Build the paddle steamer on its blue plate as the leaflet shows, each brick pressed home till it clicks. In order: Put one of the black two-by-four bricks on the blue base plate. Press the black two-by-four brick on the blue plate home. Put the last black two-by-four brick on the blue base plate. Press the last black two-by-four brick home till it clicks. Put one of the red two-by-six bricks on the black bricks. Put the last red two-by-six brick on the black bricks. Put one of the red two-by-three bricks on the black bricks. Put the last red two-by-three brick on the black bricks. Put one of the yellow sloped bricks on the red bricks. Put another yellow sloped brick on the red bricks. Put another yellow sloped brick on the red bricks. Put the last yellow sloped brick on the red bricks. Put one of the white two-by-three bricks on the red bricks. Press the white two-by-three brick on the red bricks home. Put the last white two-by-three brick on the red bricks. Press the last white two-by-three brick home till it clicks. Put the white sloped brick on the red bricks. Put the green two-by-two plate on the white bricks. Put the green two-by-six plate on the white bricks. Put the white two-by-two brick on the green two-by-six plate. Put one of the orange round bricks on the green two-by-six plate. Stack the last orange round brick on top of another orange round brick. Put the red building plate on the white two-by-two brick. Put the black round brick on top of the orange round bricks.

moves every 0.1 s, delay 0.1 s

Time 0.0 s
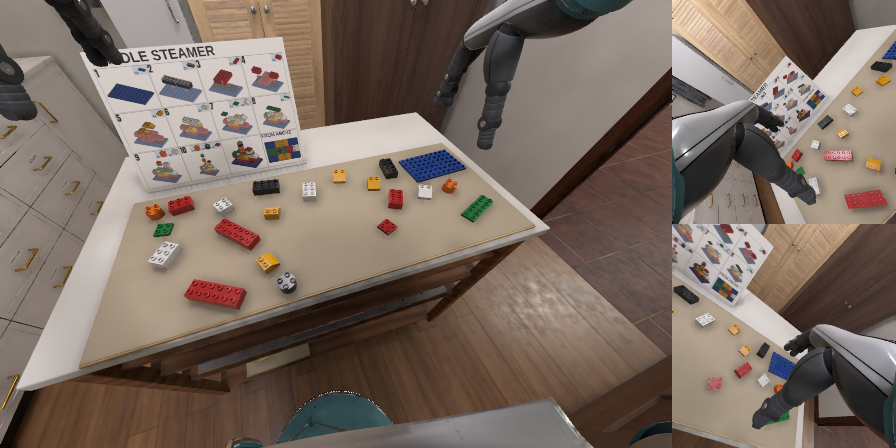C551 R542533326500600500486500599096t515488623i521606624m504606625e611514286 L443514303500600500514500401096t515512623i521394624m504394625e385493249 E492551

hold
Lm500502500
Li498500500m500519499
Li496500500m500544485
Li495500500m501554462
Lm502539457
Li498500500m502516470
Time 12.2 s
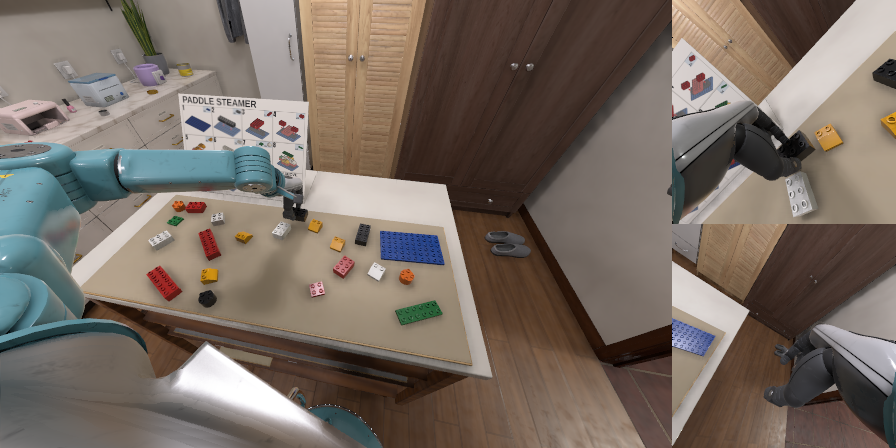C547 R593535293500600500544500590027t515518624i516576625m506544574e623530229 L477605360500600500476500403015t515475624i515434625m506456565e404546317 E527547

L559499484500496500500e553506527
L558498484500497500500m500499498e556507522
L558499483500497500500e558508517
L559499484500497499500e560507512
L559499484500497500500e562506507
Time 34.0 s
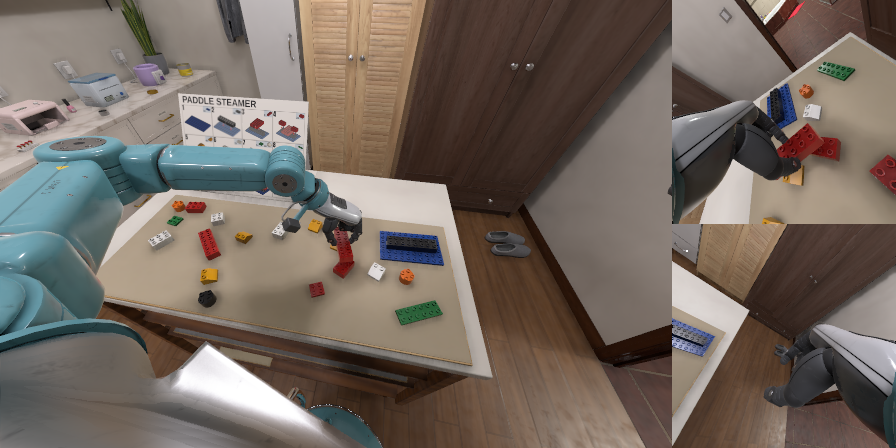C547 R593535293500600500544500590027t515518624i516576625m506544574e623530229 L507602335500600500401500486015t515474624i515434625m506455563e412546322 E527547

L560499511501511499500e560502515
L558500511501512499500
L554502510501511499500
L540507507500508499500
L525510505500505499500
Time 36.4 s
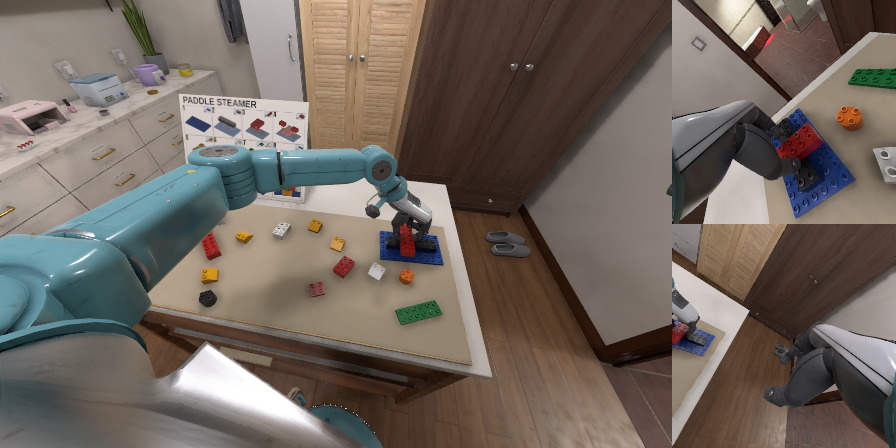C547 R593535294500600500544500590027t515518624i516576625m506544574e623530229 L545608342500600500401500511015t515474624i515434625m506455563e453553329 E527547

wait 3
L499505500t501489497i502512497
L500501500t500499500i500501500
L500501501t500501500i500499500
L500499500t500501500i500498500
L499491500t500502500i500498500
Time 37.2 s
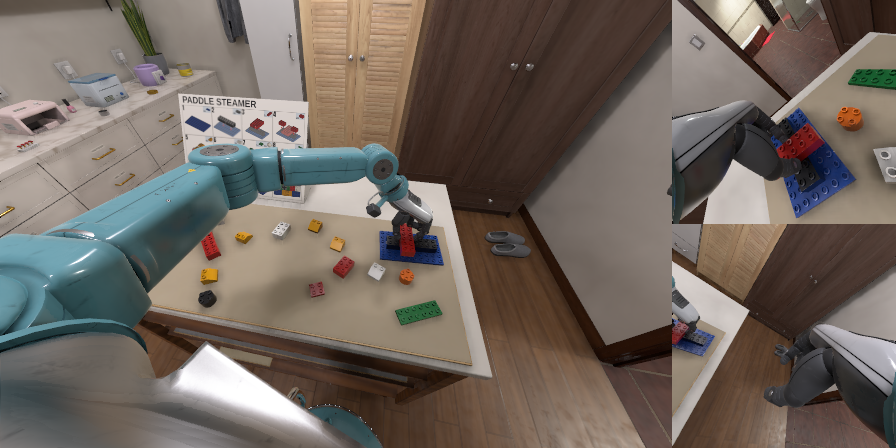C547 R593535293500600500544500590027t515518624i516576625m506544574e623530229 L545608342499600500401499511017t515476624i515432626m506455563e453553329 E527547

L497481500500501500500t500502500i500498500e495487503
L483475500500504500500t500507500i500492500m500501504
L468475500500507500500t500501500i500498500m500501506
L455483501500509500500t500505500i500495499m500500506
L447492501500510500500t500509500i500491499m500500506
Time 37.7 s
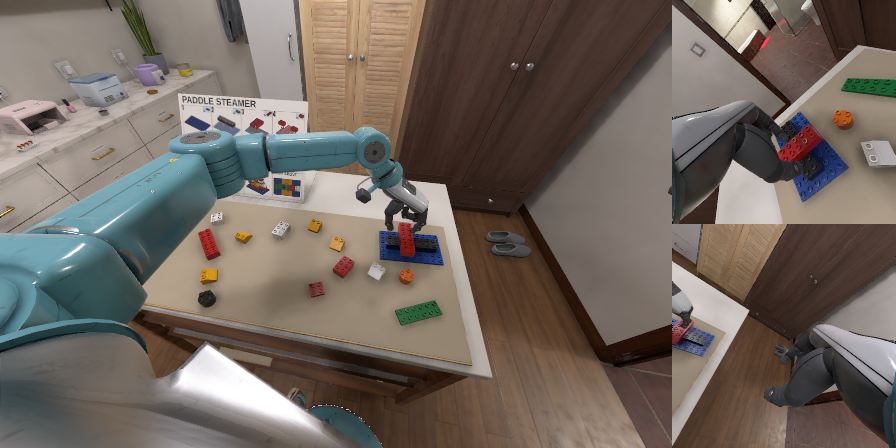C547 R592535293500600500544500590027t515518624i516576625m506544574e623530229 L538598342499600500401499516025t515480624i515426626m506456566e446547330 E527547

L444500500499510500500t500515500i500485500m500500506
L444503500499511500500t500517500i500483500e455500491
L443504500499511501500t500518500i500483500
L443504501499511501500t501518499i501484499
L444505501499511501500i501490498
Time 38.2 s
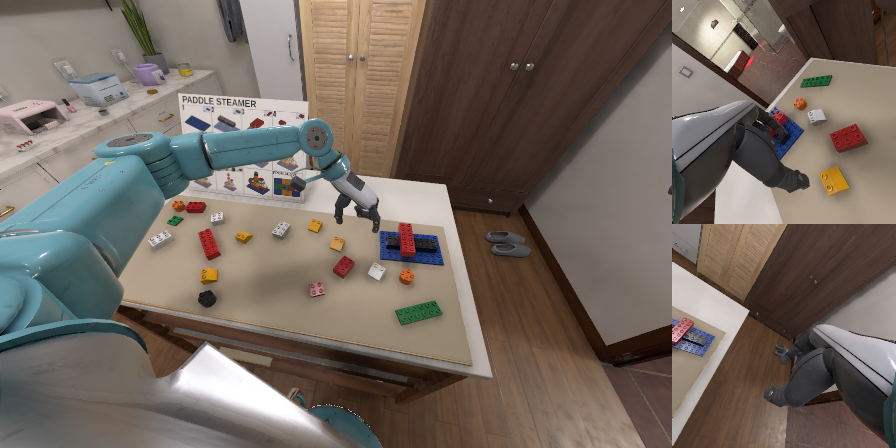C547 R593535293500600500544500590027t515518624i516576625m506544574e623530229 L509597342500600501406500534055t515500625i514405626m506456574e421547326 E527547

L444505501500511500500
L443504500500511500500
L443504500499511501500
L444504500499511501500e472491482
L444504501500511501500
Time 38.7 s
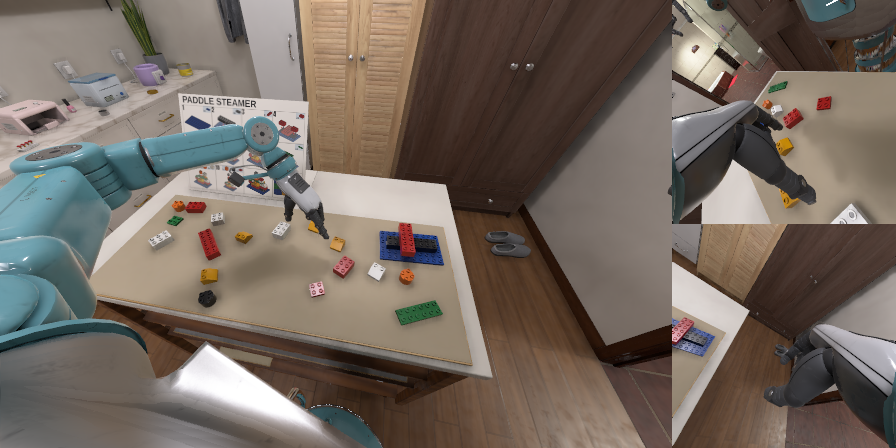C547 R593535293500600500544500590027t515518624i516576625m506544574e623530229 L478599342500600501415500552070t515512623i515399625m506456574e402547317 E527547

L444504501500510501500
L444505500499510501500
L444504501499511500500
L444504501500511500500
L444504501500511501500
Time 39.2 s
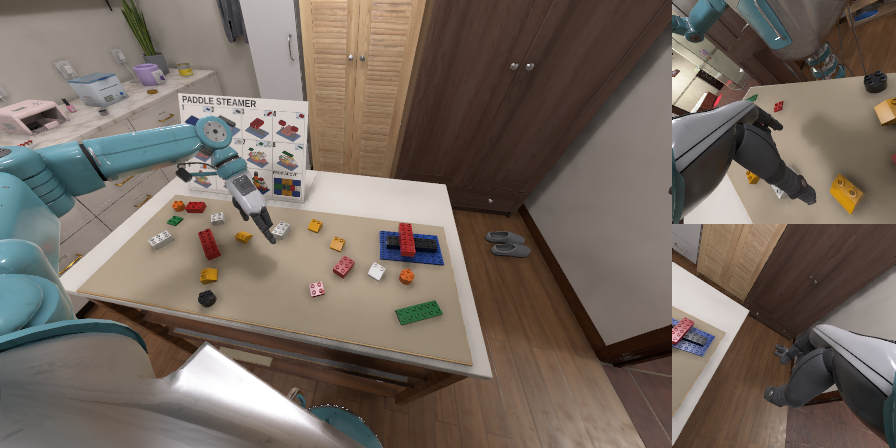C547 R593535293500600500544500590027t515518624i516576625m506544574e623530229 L445601342501600500428500569070t515512623i515399625m506456574e389543305 E527547

L445505500500510501500
L447506500500510501500
L451508501500509501500
L465510501499507501500
L479511500499504501500
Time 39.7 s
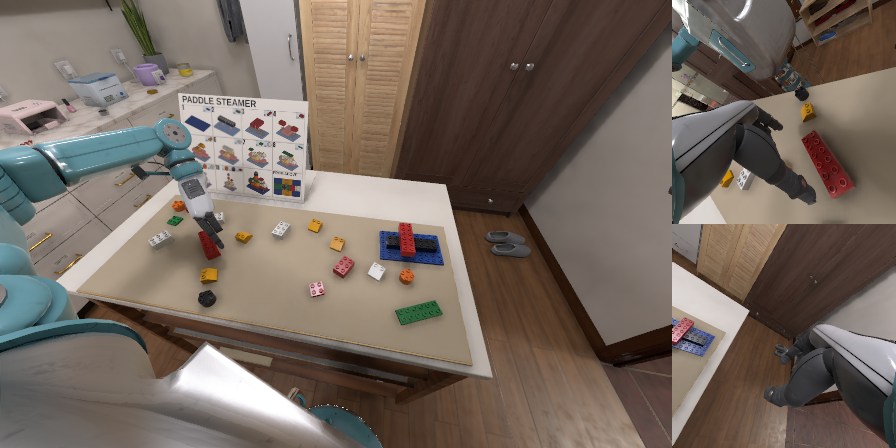C547 R593535293500600500544500590027t515518624i516576625m506544574e623530229 L419604342501600501440500580070t515512623i515399625m506456574e385541300 E527547

L491508500500502501500
hold
L499501500
hold
hold
hold
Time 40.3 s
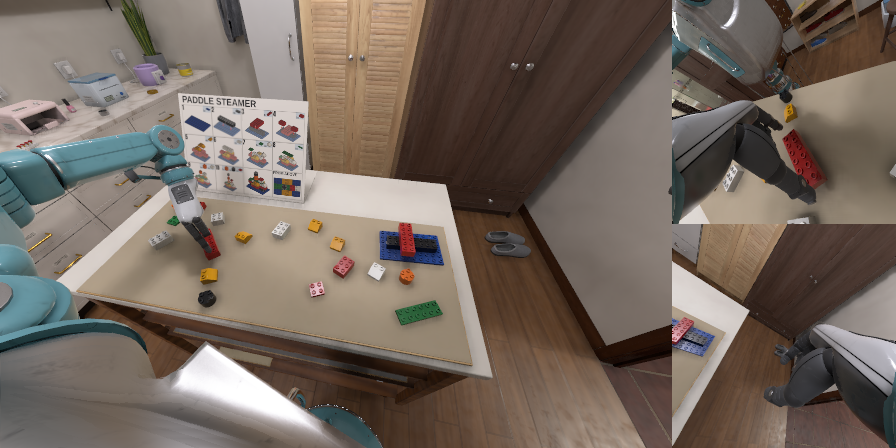C547 R592535293500600500544500590027t515518624i516576625m506544574e623530229 L414607342500600500444500583070t515512623i515399625m506456574e385542300 E527547

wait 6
L500501500
L500511500
L500520500
L500519501
L500512500t500493501i500502500
L500506500t500491501i500499500
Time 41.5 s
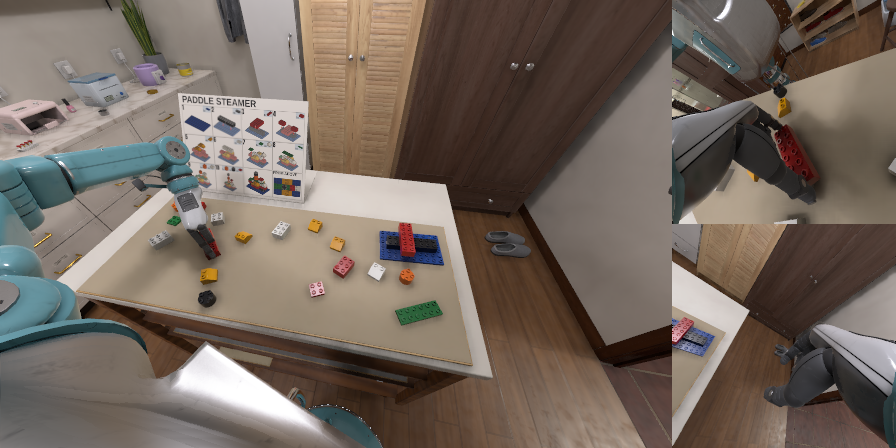C547 R592535293500600500544500590027t515518624i516576625m506544574e623530229 L414614342500600500444500583068t516511623i515399625m506456574e386544302 E527547

Lt500496501i500499500
Lt500489503i500508502m500500499
Lt500480504i500519504m500500497
Lt500473503i500525503
Lm500500497
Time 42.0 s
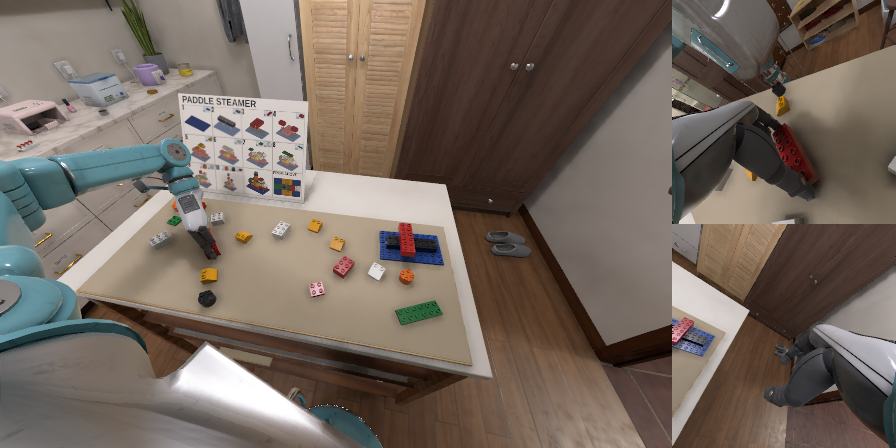C547 R592535293500600500544500590027t515518624i516576625m506544574e623530229 L414614342500600500444500583066t515509624i515401626m506456572e386544302 E527547

Li501522503m500500497
Lm500500497
Lm500500497
hold
Lm500500497
L500500501
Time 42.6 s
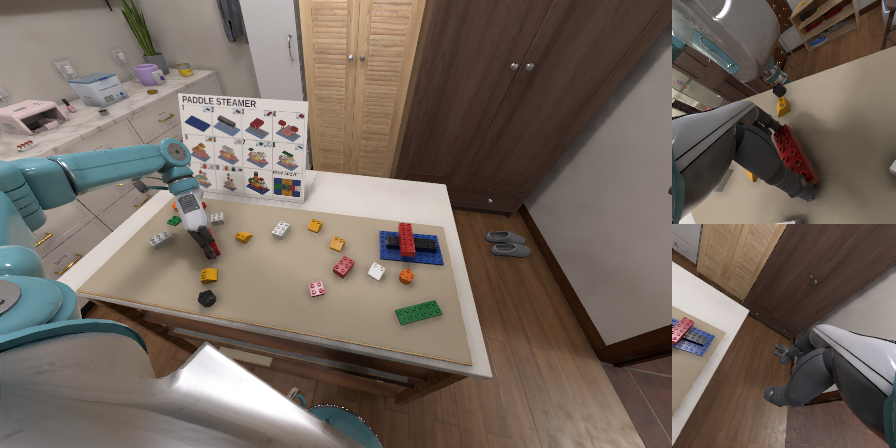C547 R593535293500600500544500590027t515518624i516576625m506544574e623530229 L414614342500600499444501583066t515509624i515402626m506456567e386544302 E527547

L504491501501498501500m500500497
L511481501501494500500
L530477500501485500500
L549480499500475500500i500519503m500499499
L559486499500470500500
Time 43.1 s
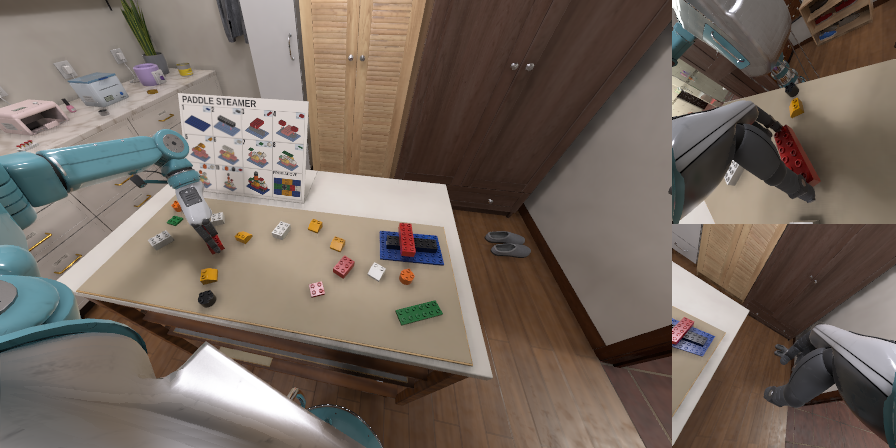C547 R593535293500600500544500590027t515518624i516576625m506544574e623530229 L420608343500600500435500576066t515510623i516403626m506456564e385542300 E527547

L563492499500468499500
L565494499500467499500
L566495499500467499500
L566495499500468499500e508502510
L565495499500468499500e512501515
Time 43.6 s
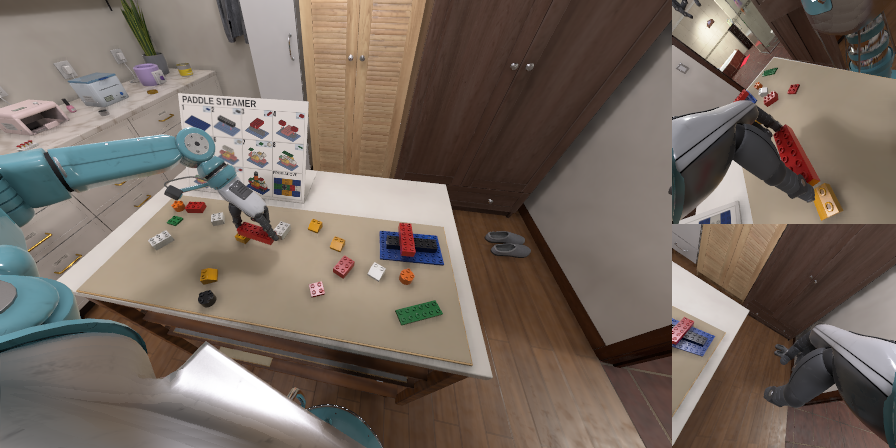C547 R593535293500600500544500590027t515518624i516576625m506544574e623530229 L457603342498600500402498522066t515510623i515402626m506455563e386542302 E527547

L563494499501469499500e517504519
L561495499501470499500
L561495499501471498500t502472504
L560495499501471499500
L562495499501470499500
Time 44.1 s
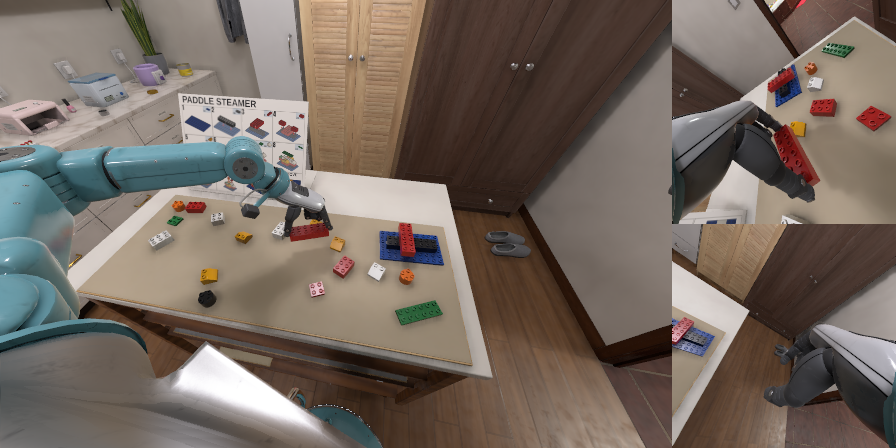C547 R593535293500600500544500590027t515518624i516576625m506544574e623530229 L490600342499600499406499467066t515510624i515402626m506455563e401546316 E527547

L565494500501468499500
L566494500501467499500
L566494500501467499500e582509522
L566495499501467500500e588505513
L566496499502467500500e591504502
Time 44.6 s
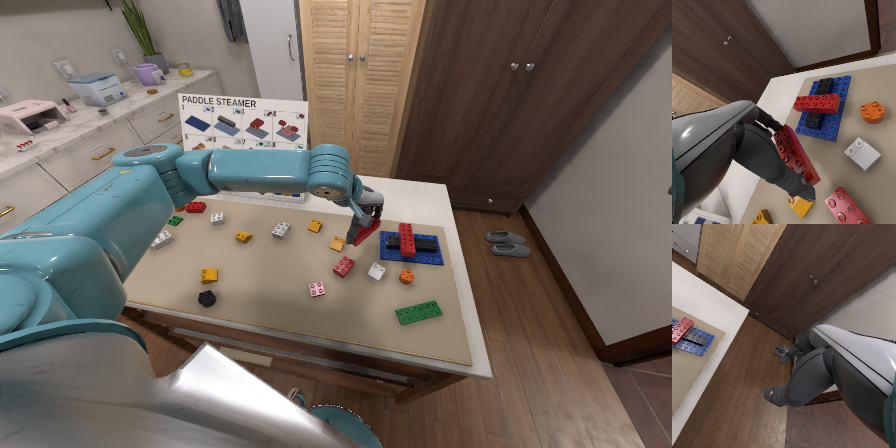C547 R593535293500600500544500590027t515518624i516576625m506544574e623530229 L524598341500600499440499420066t516510624i515402626m506455563e440552329 E527547

L564501499502468500500e590504491
L562508499501469500500e586504480
L546516498501476500500
L525523498501487500500
L508520500
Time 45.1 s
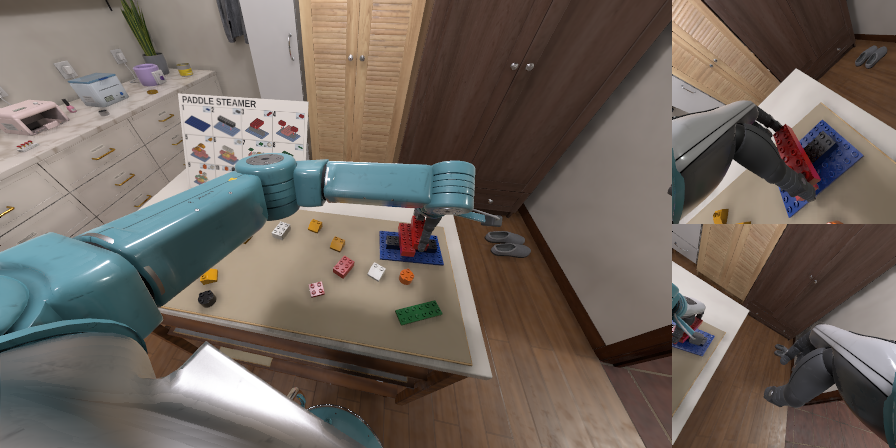C547 R592535293500600500544500590027t515518624i516576625m506544574e623530229 L553602341500600499487499401066t516510624i515402626m506455563e477556321 E527547

L501510501
L501503500501500500500
Lt500471503
L500500500
hold
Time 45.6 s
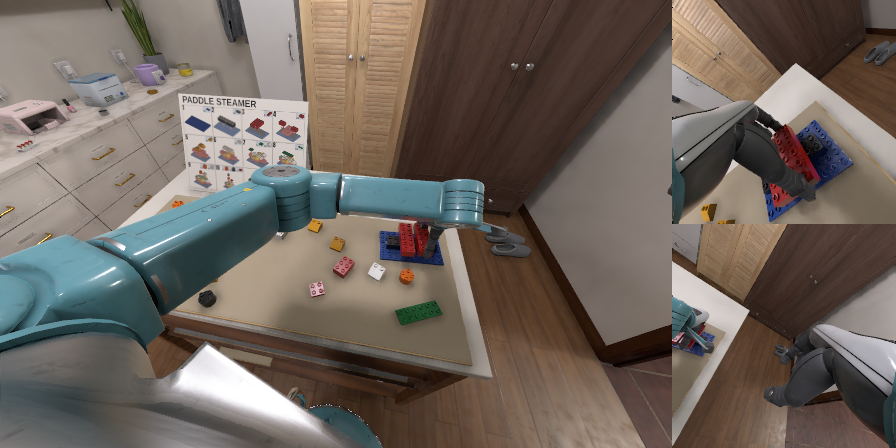C547 R593535293500600500544500590027t515518624i516576625m506544574e623530229 L554606341500600500489500401066t516510624i515402626m506455563e478557320 E527547

hold
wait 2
L498501501
L496502502501500500500
L496502501
L497501501
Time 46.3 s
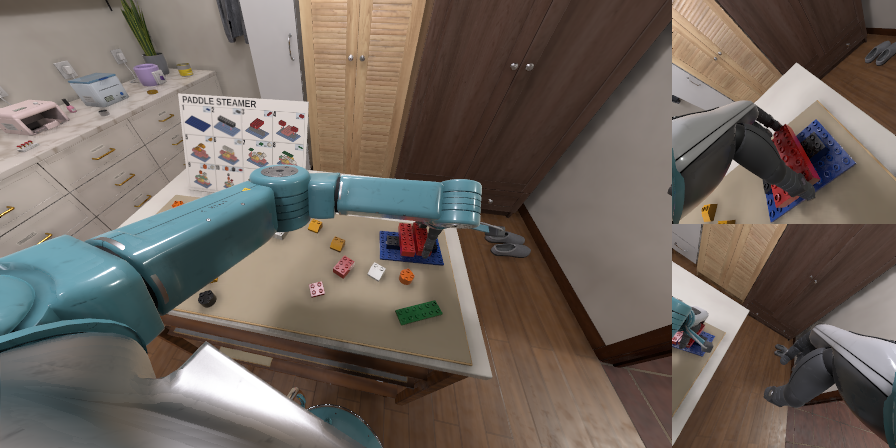C547 R593535293500600500544500590027t515518624i516576625m506544574e623530229 L553606342500600501489501401066t516509624i515401626m506455563e476557321 E527547

L499503501
L500505500
L500507500500500501500
L499508500
L498510499499500501500
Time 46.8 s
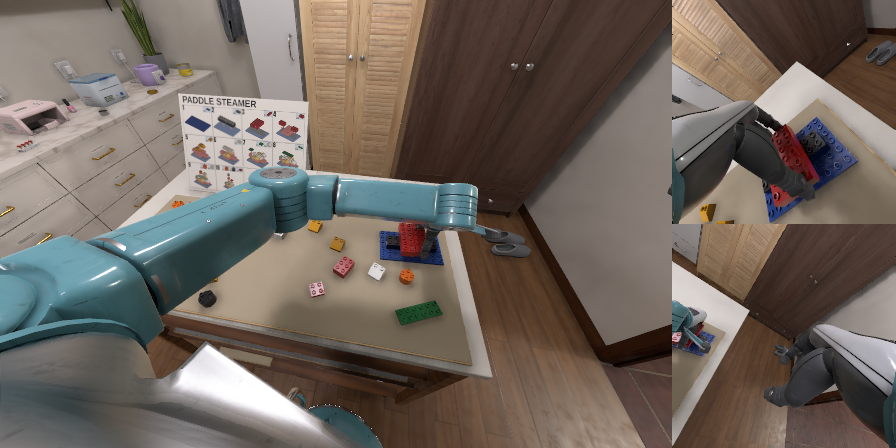C547 R593535293500600500544500590027t515518624i516576625m506544574e623530229 L553608342500600501489501401066t515509624i515402626m506455563e477558321 E527547

L498512499
hold
hold
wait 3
L499505500t499486502i500511502
R499501502 L500501500t500501500i500499500
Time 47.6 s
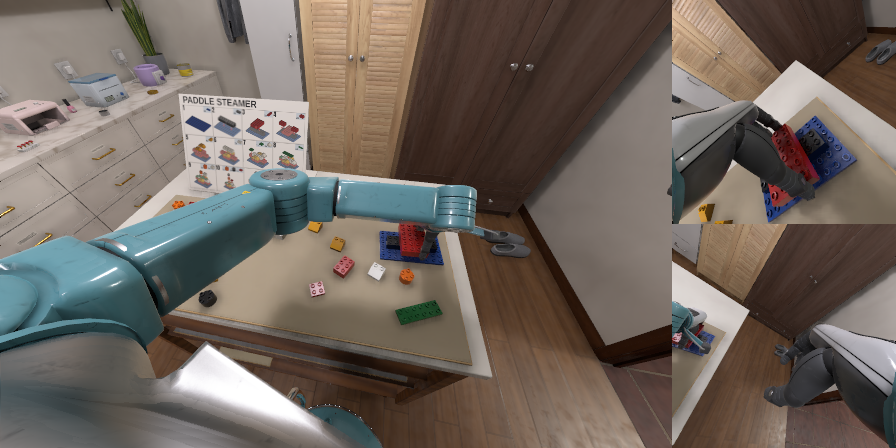C547 R593535293500600500544500590027t515518624i516576625m506544574e623530229 L553608342500600501489501401066t516509624i515401626m506455563e477559321 E527547

R491505504500496500500e500498500 L500500500
R481511507500492500500e500495499 L500499500t500501500i500498499
R469521511500487500500e499497502 L499488500i500498499
R460530515500482500500e495505512 L494477501t500501499i500498499
R455536517500479500500e493515518 L477473505t500502500i500496499m500500501e478486514
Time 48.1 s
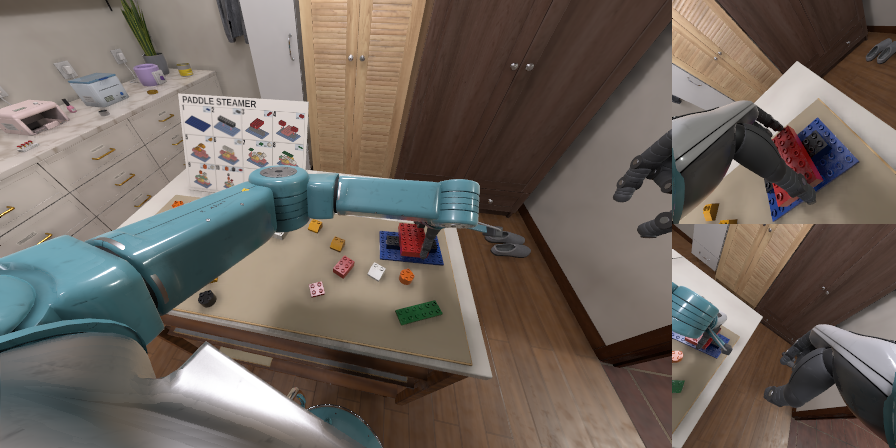C547 R580544298500600500527500596027t515518624i516576625m506544574e622530231 L552603342499600500489500401068t516511623i515402626m506455563e476556321 E527547

R453538518500479501500e491519522 L458476510t500498500i500499499m500501511e460488518
R452538518500479501500 L444485514500499500500t500492502i500505500e447494517
R452538518500478500500 L438495515499498500500t500486502i500511500e441499513
R453538518501478500500 L437502514t500487501i500511500e438501508
R453538518501479501500 L437503514500499501500i500510500m500500501e438500502
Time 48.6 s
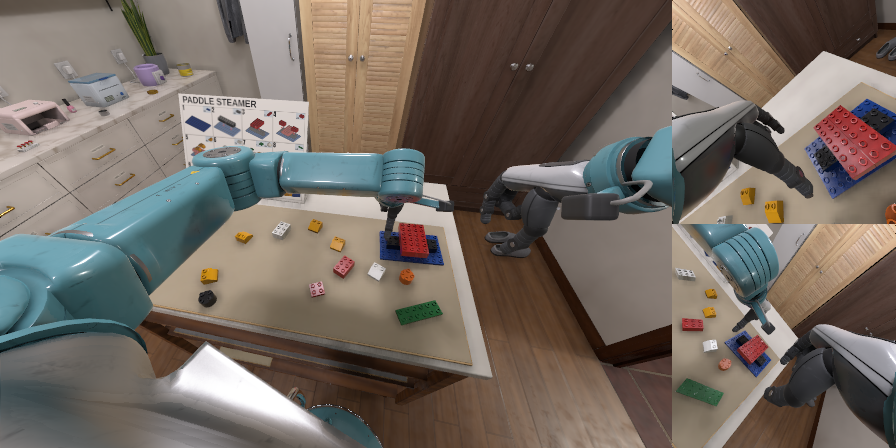C547 R557562306501600499491501600027t515518624i516576625m506544574e617538242 L527597348500600500490500400056t515503625i515409626m506456574e455553328 E527547

R453538517500479501500 L437503514500498501500i500511500e437498496
R453537517500478500500 L437503514t500497499i500510500e438495491
R453538518500478500500 L437503515499499500500t500491500i500504500e438493486
R453538519501479500500 L437504515499499500500t500490500i500503500e441491481
R453538518501479501500 L437504514500498500500t500491500
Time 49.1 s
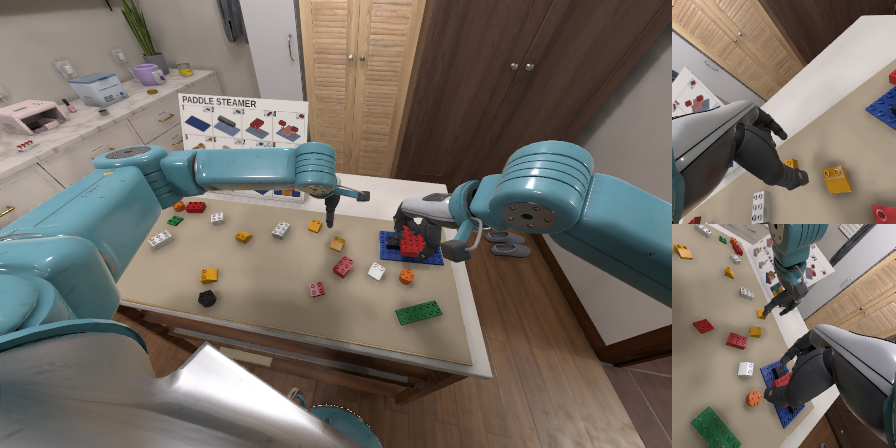C547 R529585317501600499449501586027t515518624i516576625m506544574e601552258 L489598356500600500492500400035t516489625i515422626m506456574e414550323 E527547

R454538517500479501500 L437503514t500502500i500504500
R456538517500479500500 L438503514500499500500t500495499i501510498m500500498
R459537516501480500500 L438503515t500497500i500500499m499500500
R470532512501486501500 L437503515500498500500t500495500i500497500m500500501
R483525508501491501500 L437503514i499495501m500500501
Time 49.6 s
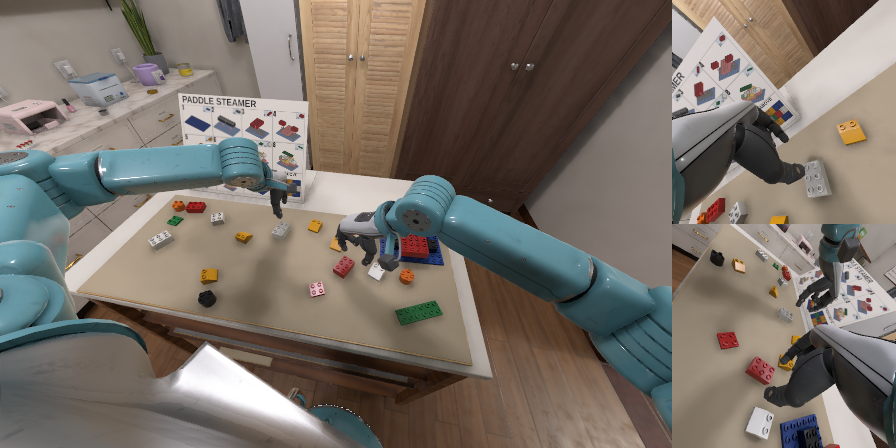C547 R507604325500600500422500563027t515518624i516576625m506544574e583561266 L455600364500600500495500400028t516484625i516426625m506456574e389544305 E527547

R493514504 L438503514500499500500
L438503514500499500500
L437503514500498500500
L437503514
L438503514500499500500
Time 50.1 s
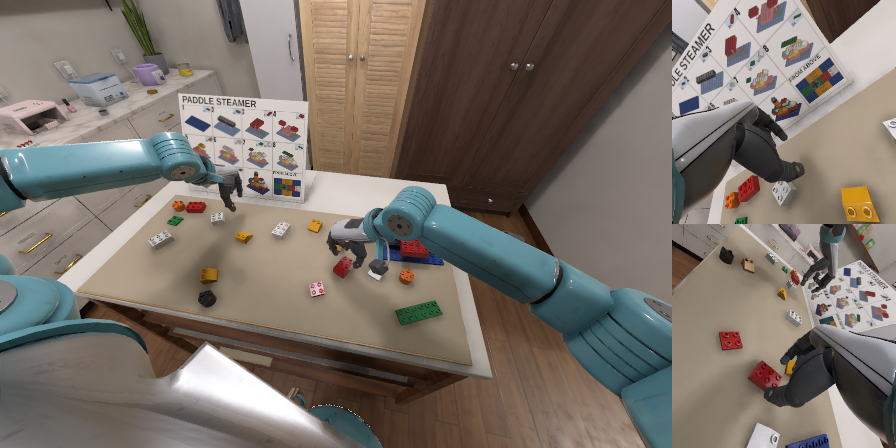C547 R505608326500600500420500560027t515518624i516576625m506544574e580563267 L425602370500600500497500400028t516482625i515424626m506456574e379537292 E527547

L438503514500499500500
L439505514500498500500e496499493
L443507513e498503497
L457509510
L472512506
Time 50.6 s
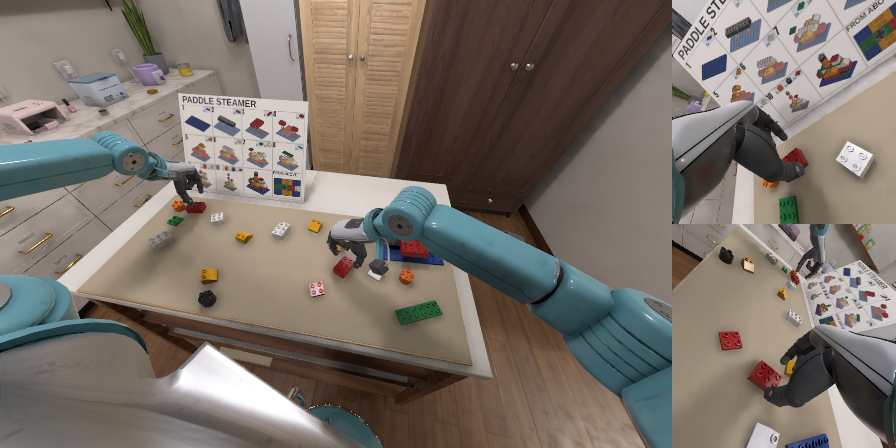C547 R505608326500600500420500560027t515518624i516576625m506544574e580563267 L393604377501600500499500400028t516482625i515424626m506456574e376534286 E527547

L487509503500499501500
hold
hold
hold
R500508500 L500500500
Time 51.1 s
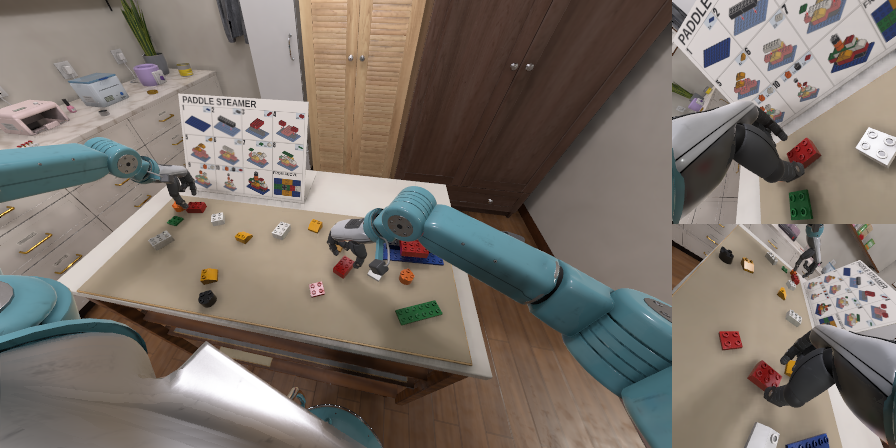C547 R505608326500600500420500560027t515518624i516576625m506544574e580563267 L388607378500600500500500400028t516482625i515424626m506456574e377535287 E527547

R499515500t500503500i500497500
R499515500t500506500i500495500
R500511500
R500507500t500505500i500495500
Rt500504500i500495500
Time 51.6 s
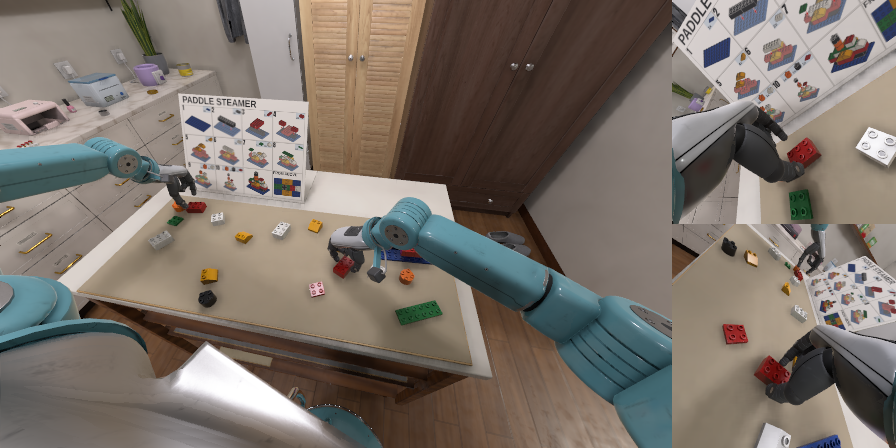C547 R505614326500600500420500560019t515523624i516571625m506544574e579566266 L388607378500600500500500400028t516482625i515424626m506456574e377535287 E527547

R500500500t500504500i500495500
Rt499500500i499500500
Rt500508498i500492498m500500499
R500498500t501516495i502484495m500500497
R502490501500501499500t502522493i503478493
R505482503500505499500m500500497
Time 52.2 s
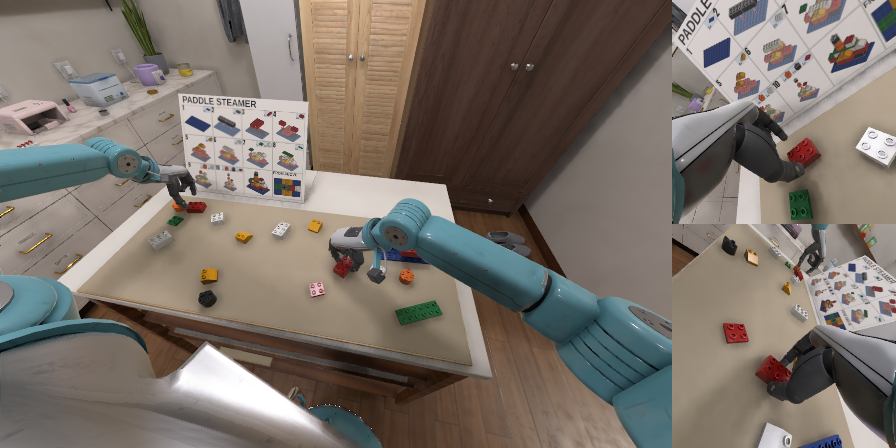C547 R505613326500600500420500560014t515526624i515568625m506544572e580566266 L388607378500600500500500400028t516482625i515424626m506456574e377535287 E527547

R514479508500515500500m500500497e510487501
R522482513500525501500m500500497
R528487516500529500500m500500497
R530491517500530500500
R531494518500531500500m500500497
